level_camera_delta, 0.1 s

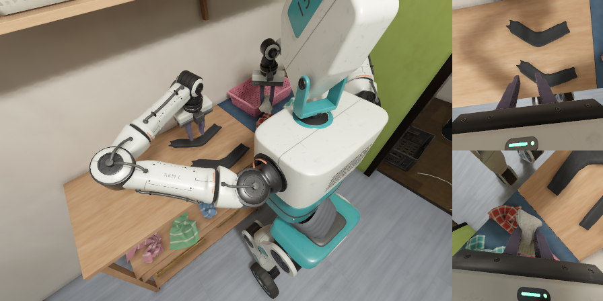R 136 592 786, 1 100 0, -97 1 23, 27. L -170 550 580, -15 97 21, 80 0 60, 40. Base. Camera 773, -7 75 66, 100 9 0

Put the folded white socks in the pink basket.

R500500500500500500499 L500500501500500500500 B500500529
